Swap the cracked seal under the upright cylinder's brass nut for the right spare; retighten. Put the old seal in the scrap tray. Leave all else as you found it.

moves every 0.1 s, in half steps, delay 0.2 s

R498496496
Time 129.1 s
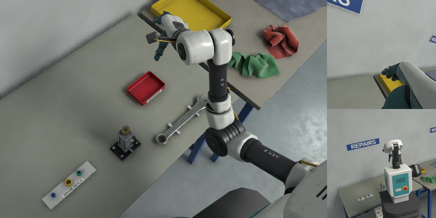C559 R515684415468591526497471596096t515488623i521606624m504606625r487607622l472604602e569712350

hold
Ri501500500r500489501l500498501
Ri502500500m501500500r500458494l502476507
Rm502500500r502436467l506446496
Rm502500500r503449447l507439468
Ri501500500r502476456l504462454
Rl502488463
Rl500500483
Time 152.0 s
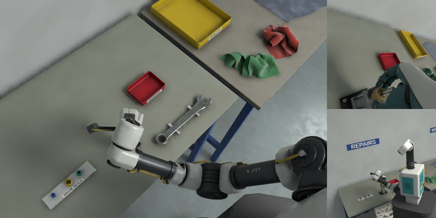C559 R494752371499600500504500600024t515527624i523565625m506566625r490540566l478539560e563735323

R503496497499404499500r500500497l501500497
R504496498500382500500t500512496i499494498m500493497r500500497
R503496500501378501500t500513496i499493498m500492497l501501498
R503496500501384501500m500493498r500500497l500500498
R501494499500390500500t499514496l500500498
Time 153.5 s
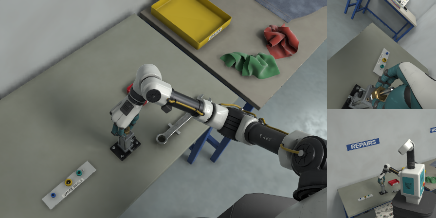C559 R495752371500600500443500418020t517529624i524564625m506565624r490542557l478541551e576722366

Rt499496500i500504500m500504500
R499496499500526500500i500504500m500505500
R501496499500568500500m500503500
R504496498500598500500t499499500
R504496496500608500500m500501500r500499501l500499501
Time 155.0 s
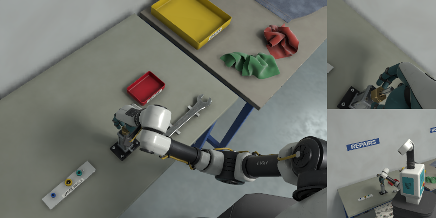C559 R495751371499600499440500580034t515522625i524572625m507571626r491540565l479539558e575740329

R500496497503576497500i500497500m500498500
R501496496t500506498i499497499m500496498l500501499
R504496496500506497500t501513497i499495499m499493497r500500497l501500498
Rt501509498i499497499m499494498l501500497
R501496496t501510498i499496499m499494498l501500497
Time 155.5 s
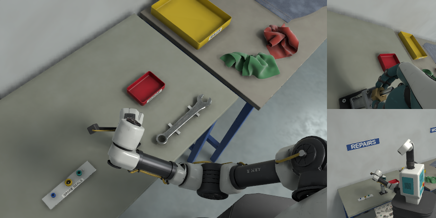C559 R494751371500600500502500600024t515527624i524566625m507567626r491540565l479539559e564735323

R500496497500472500500t501510497r500500497
R500498497500426500500t501511497i499494498m500493498l500500498
R501496499499390501500r499500497l500500498
R501496499499380501500r499500497l500501498
R501496499500382500500t501512497i500494499l500501498
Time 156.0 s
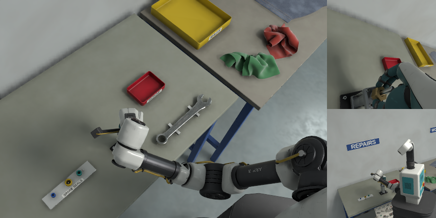C559 R494752371500600500470500595022t515529624i523565625m505566625r491540561l479539555e572739326

R500496497500388500500t501515496i500493499m501493498r500501498l500501498
R500496497500394500500t500516495i499492498r500501498l500501498
R500496497499396501500t501517495m500492497
R500496497499396501500r500501499l500501499
R500496497497396500500r500502499l500501499
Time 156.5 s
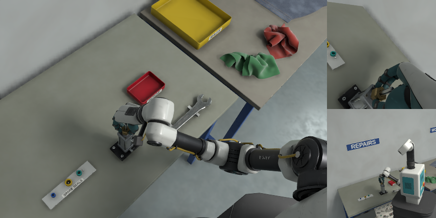C559 R494751371501600501403500525021t515528624i524564625m506565625r490540557l478541552e589737353

R501496499499394499500
R500496500499392499500
R499496499497392500500
R500496497497398500500t500513496i499494498m500494498
R500496497499430501500t499505499i500498500m500498500
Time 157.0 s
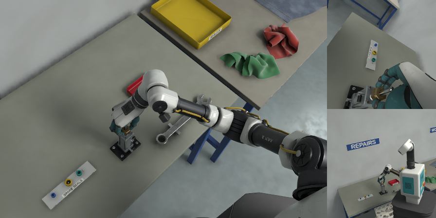C559 R494751371501600501423501436021t516528624i524565625m506565625r490542556l478542551e582724367

R500496497500470500500t499499500i500501500m500502500
Rt499497500i500503500m500504500
R503496497500510500500t499495500i500505500m500506500
R503498497500546500500t500495500i500506500m500506500r500500503l500498504
R503498500501584499500i500504500r500499504l500499503
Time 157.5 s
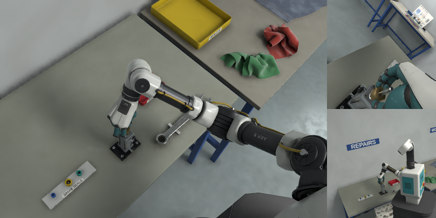C559 R494751371500600500455500411026t515525624i524567625m506567625r490542556l478542551e574721365

R504498498500604500500t500499500r500498507l501498506
R503496497499608501500m501500500l501500503
R501496496500608500500r500500504l500500503
R500496494501606501500r500500502l500500502
R500498494501604501500r500500502
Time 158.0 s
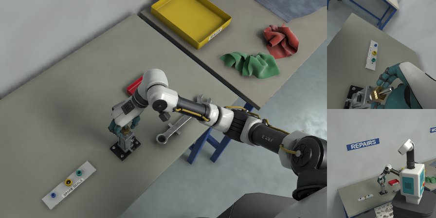C559 R495751371500600500405500469035t515522624i524571625m506572625r490540563l479540557e590730363

R500498497500606500500
R500498497501606499500r500500501l500500501
R500498497503608497500r500500501
R501500496503614497500
R501498496503620497500t500505500i500496500m500495500l501499501
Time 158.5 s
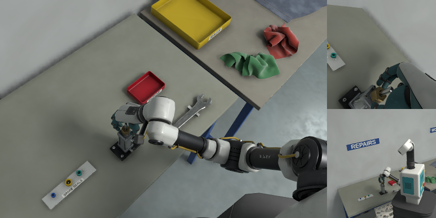C559 R494751371499600499419500559035t515522624i524571625m507572625r490540565l478540559e581741336

R501498496500624497500
R498496496501598499500t500505500i500496500m500495500
R500496497503554497500t500502500i500496500m500495500
Rt500499500i500496500
Rt500503499i500499500m500499499
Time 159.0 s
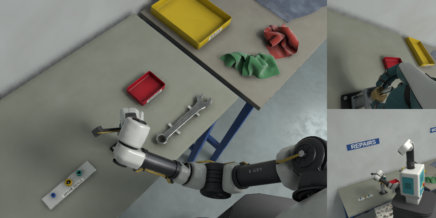C559 R494751371499600500501500600025t515526625i524567625m507567625r490540566l479539560e564735323

R503496494499470499500t501510497i499498499m499497498r500500498l500501498
R501496496499424499500t501517495i499495498m499494497r500500497l500500497
R503496497500390500500t501516496i499493498m499492497l501500497
R503496500501380501500t500515496m500492497r500500497l501500497
R503494500500382503500r500500497
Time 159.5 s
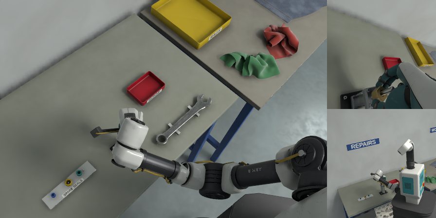C559 R494752371501600499470501595021t516529624i523565625m506565625r490540564l479539558e572739326

R503494500499386501500l500500498
R500496500500394500500t499515496r500500497l500500498
R500496500500396500500
R500496500499396501500t498515496r500500497l500501498
R500496500499394501500
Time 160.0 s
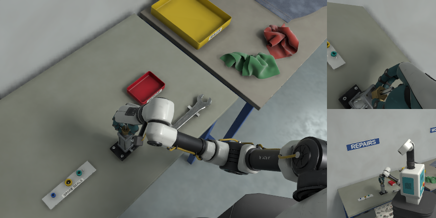C559 R495751371501600501403501525020t517529624i524564625m506565625r491540560l479539554e588737352

R500496500497392500500
R499496501497392500500r499501499l500501499
R497496500497392500500
R497496500499398501500t498511497i499496499m500494498r500501499
R496494499499430501500t499504499i500499499m500498499r501500500
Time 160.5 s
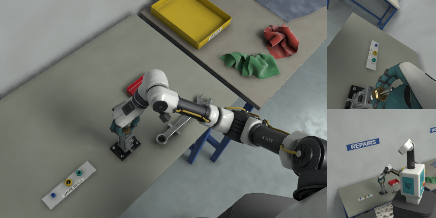C559 R495751371501600501423501436020t516529624i524564625m506565625r490541558l479541552e582724367

Rt500499500i500501500m500501500r501499501l500499501
R499496499t499497500i500503500m500503500
R500496497499508499500t499496500i500505500m500506500
R501496499499546499500t498495500i500506501r499499502l501499503
R501498499501584499500t498495500r499501505l501499504
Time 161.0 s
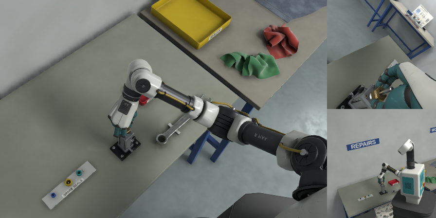C559 R494751371500600500454500411026t517526624i524566625m506567625r491540558l478540553e574721365

R504498498500604500500t498497500l500500503
R504496496501608501500t499499500r500500503l500500502
R503496494501608501500r500500502l500500502
R500496494501608501500r500500502
R498496496501606501500r500500502l500500502
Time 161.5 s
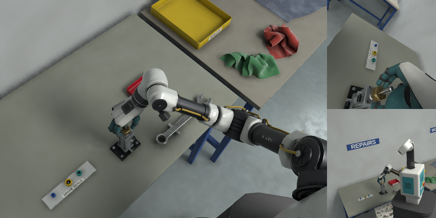C559 R495751371501600500405501469035t515521624i524572626m506571625r490540563l479539557e590730363

R499498499500604500500r500500502l500500502
R500498497501604499500m500501501
R500498497501608499500
R501500496501616499500
R501498496501620496500t500505500i500494500m500495500
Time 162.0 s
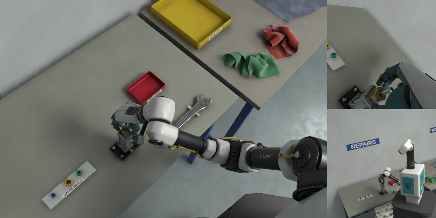C559 R494751371499600499419500558035t515521624i524572626m506572625r490540566l478539560e581741336

R500498494501624496500m500494500
R498496496503598497500t500505500i500494500m500494500
R501496496503552497500t500504500i500498500m500495500
Rt500504500m500499499
Rt500502499i500497499m500497498
